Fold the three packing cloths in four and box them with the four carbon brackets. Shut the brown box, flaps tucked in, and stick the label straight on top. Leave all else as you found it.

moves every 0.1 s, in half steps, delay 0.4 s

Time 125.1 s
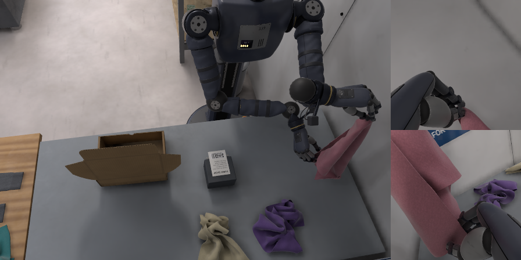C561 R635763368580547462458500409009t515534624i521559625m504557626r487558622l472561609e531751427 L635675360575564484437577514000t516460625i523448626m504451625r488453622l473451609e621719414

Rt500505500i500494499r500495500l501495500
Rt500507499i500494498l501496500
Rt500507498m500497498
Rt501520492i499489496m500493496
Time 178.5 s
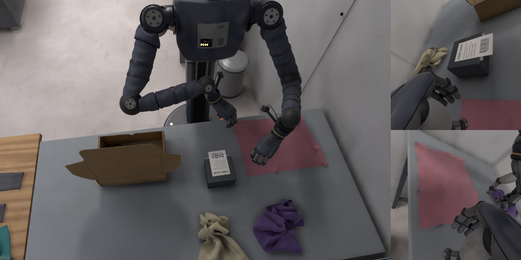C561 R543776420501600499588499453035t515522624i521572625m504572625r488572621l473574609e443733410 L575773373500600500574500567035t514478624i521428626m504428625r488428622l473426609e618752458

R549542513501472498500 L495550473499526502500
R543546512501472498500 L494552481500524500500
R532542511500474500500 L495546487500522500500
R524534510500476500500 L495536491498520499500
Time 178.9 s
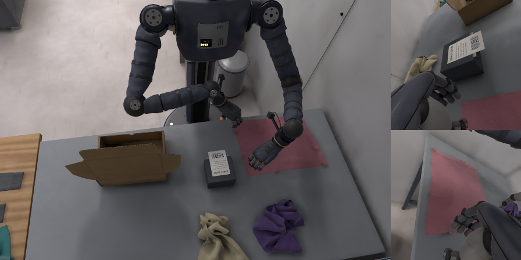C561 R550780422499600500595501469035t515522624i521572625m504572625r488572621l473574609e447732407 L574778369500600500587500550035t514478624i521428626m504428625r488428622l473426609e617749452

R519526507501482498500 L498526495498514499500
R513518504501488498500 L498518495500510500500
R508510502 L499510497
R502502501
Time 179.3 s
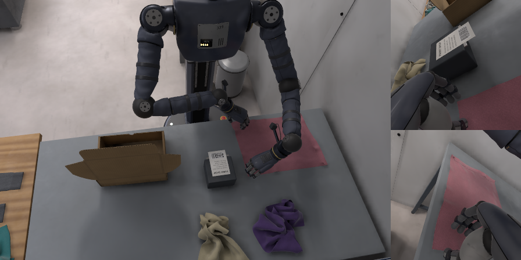C561 R558789424499600500599501488035t515522624i521572625m504572625r488572621l473574609e456733406 L573789365500600501594500534035t514478624i521428626m504428625r488428622l473426609e613748447

hold
hold
hold
hold
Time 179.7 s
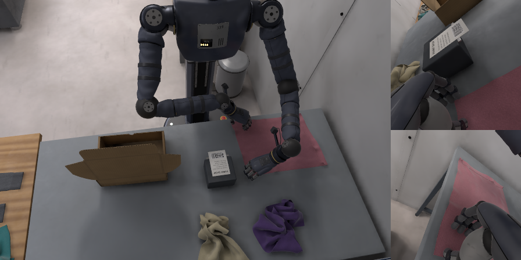C561 R561792425500600500600500496035t515522624i521572625m504572625r488572621l473574609e459733406 L573792364500600500596500528035t514478624i521428626m504428625r488428622l473426609e611747444

R500506500 L500504500
R500510500497498501500 L500510500
R499512502 L500512500
R499510502 L500512500
R500508500
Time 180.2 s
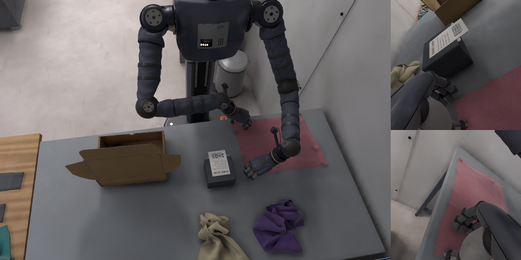C561 R561792425500600500600500496035t515522624i521572625m504572625r488572621l473574609e459733406 L573792364500600500596500528035t514478624i521428626m504428625r488428622l473426609e611747444

L500502500498502499500
R500500500
L500500500500500500500
hold
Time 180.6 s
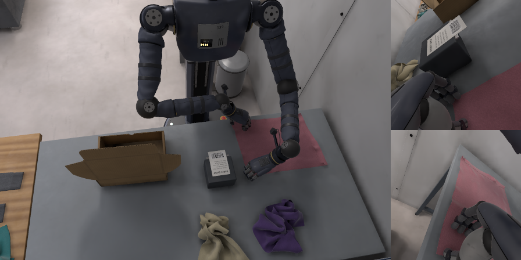C561 R561794425500600499600500497035t515522624i521572625m504572625r488572621l473574609e459734407 L573795364500600500596500528035t514478624i521428626m504428625r488428622l473426609e610748444

R500502500
R500504500 L500502500
R500506500
L500504500
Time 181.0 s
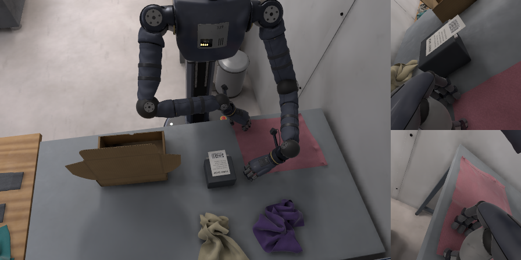C561 R561795425500600499600500497035t515522624i521572625m504572625r488572621l473574609e459734407 L573795364500600500596500527035t514478624i521428626m504428625r488428622l473426609e610748444

hold
Rt500501500 L500504500
Rm499500500
hold
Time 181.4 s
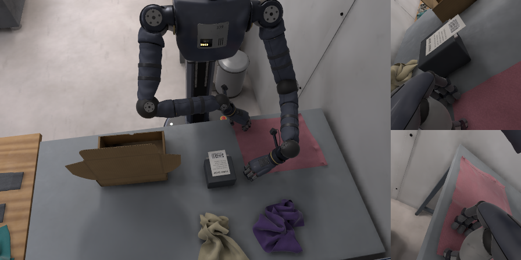C561 R561795425500600499600500497035t515521624i521571625m504572625r488572621l473574609e460734407 L573795364500600500596500527035t514478624i521428626m504428625r488428622l473426609e610748444

L500504500m500501500
hold
Ri501500500
hold
Rt500505500i500496500m501496500r500496500l500496500 Lt501496500i500504500m500504500r500504500l500504500
Rm501495500r500495500l500495500 Li500505500m500505500r500505500
Ri500495500m500495500r500495500l500495500 Lt500496500i500505500r500505500l500505500
Rt500504500i500495500m500495500r500495500l500495500 L502506501t500496500i500505500m500505500r500505500l500505500
Rt500504500i500495500m500495500r500495500l500495500 Li500505500m500505500r500505500l500505500
Rt500504500i500495500m500495500r500495500l500495500 Lt500497500i500505500m500505500r500505500l500505500
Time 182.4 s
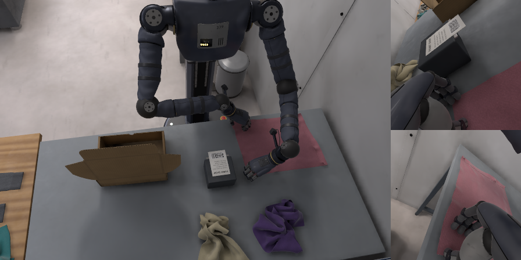C561 R561795425500600499600500497034t515522624i521571625m504571625r488571621l473573609e460734407 L573795364500600500596500527033t515478624i521429625m504430625r488428622l473426609e610748444

Rt500505500i500495500m500495500r500495500l500495500 Lt500496500i500505500m500505500r500505500l500505500
Rt500505500i500495500m500495500r500495500l500495500 Lt500496500i500505500m500505500r500505500l500505500
Rt500505500i500495500m500495500r500495500l500495500 Lt500496500i500505500m500505500r500505500l500505500
Rt501505500i500494500m500495500r500495500l500495500 Lt500496500i500505500m500505500r500505500l500506500
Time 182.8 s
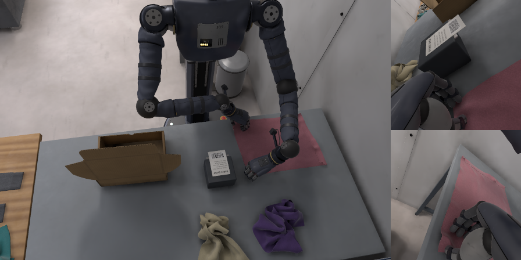C561 R561795425500600499600500497023t515527624i521565625m504564625r488564622l472566609e460734407 L573795364500600500596501527022t515473624i521436625m504436625r488435622l472433609e610748444

Rt501505500i500494500m500495500r500495500l500495500 Lt500496500i500505500m500505500r500505500l500506500
Rt500506500i500494500m500495500r500495500l500495500 Lt500496500i500505500m500505500r500505500l500506500
R498508499t500506500i500493499m500494500r500495500l500495500 Lt500496500i500505500m500505500r500505500l500506500
Rt500507500i500492499m500494500r500495500l500495500 Lt500496500i500505499m500505500r500505500l500506500
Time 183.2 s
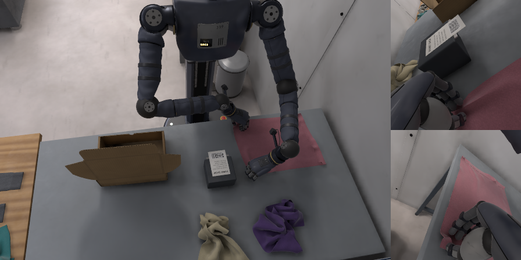C561 R561795425500600499600500497011t514532624i521559626m504557625r488557622l472559609e460734407 L573795364500600500596501527010t515468624i521443625m504443625r488442622l472440609e610748444

R498506499t501508499i500493498m500495499r500495500l500495500 Lt500495500i500505499m500505500r500505500
Rt501510497i499495498 Lt500494500r500504500
Rt503523491i498488495m501493496 Lt500493498m500502499
Rt505534484i497482492m501490495 Lt501479492i498512495m500506497
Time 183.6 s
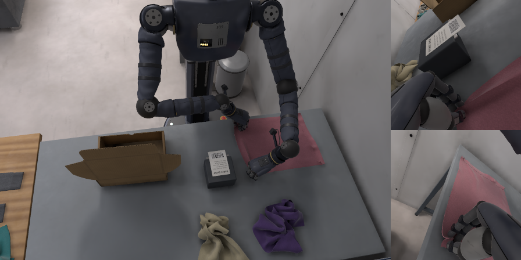C561 R561795425500600499600500497002t514535625i521554626m504552626r488552622l472554609e460734407 L573795364500600500596500527001t515464624i521448626m504449625r487448622l472447610e610748444

Rt505536482i498480491m501489494 Lt503467485i497519492m501510495
L500504500t504463482i498521490m501511495
Rt506535482 Lt504464482i498521490
Rt506535482 L500506500
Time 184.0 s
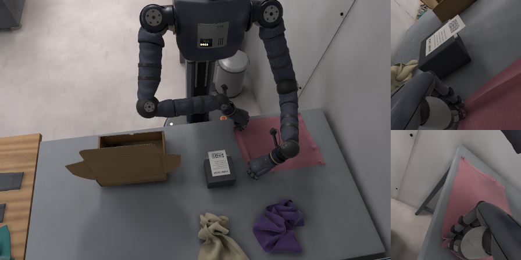C561 R561795425500600499600500497000t514538625i521551626m504549626r488547622l472549609e460734407 L573795364500600500596500527000t516463625i522449626m504452626r487453622l472451610e610748444

R499506497i498480490 Lm498510494
hold
hold
Lt504464482
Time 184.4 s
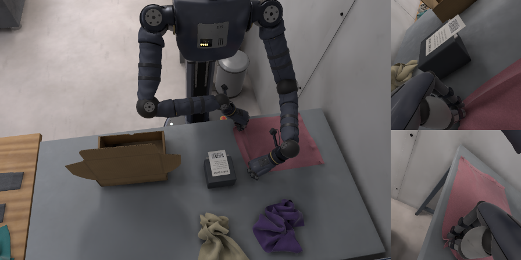C561 R561795425500600499600500497000t513540625i521550626m502548626r488547622l472549609e460734407 L573795364500600500596500527000t516462625i521449626m508453626r487453622l472451609e610748444

hold
hold
hold
hold
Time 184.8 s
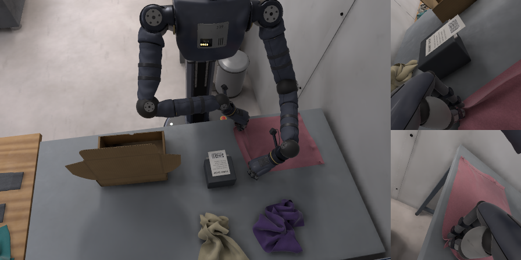C561 R561795425500600499600500497000t513540624i521550625m502548626r488547622l472549609e460734407 L573795364500600500596500527000t515462625i521449626m503454625r487453622l472451609e610748444

L503504499
hold
hold
L500506500
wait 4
R499498497 L501496498
R500486496497500501500 L503484499498500499500
R503468495 L504468497
R505454498496500500500 L504454497498500499500
R505444498494500499500 L502442496
R505436494493500501500 L502436496496500498500
R505434494493500501500 L503434495496500500500
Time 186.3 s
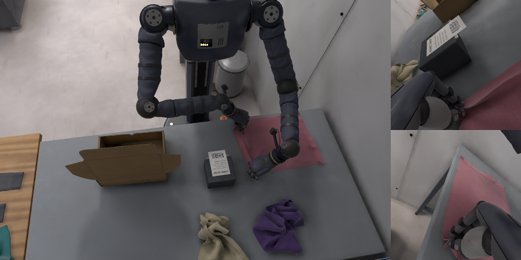C561 R561794425499600499600500497000t513540624i521550626m502548626r488547622l472549609e460734406 L573794364500600499596500527000t515462625i521449626m503454625r487453622l472451609e611748444

R505434494493500501500 L504434495
R505434494493500501500e514462480 L504434495498500499500
R507434495493500501500e517458479 L503432495496500498500
R506434496494500499500 L502434496496500498500
